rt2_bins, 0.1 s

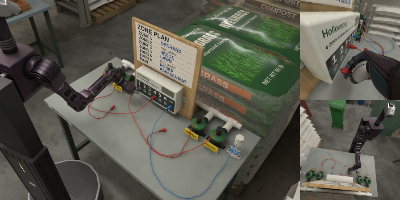R 523 -335 116, 54 -9 -84, -27 -96 -6, 11, tips 13 27 104, 20 51 105, 6 51 105, -9 36 47, -18 35 43. Base. Camera -534 -976 1232, 64 33 -70, 45 -89 0

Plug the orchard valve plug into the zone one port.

0 131 127 128 128 128 128 255 128 128 128 128 128 128 128 128 128 128 128 128 128 128 128 128 128 128
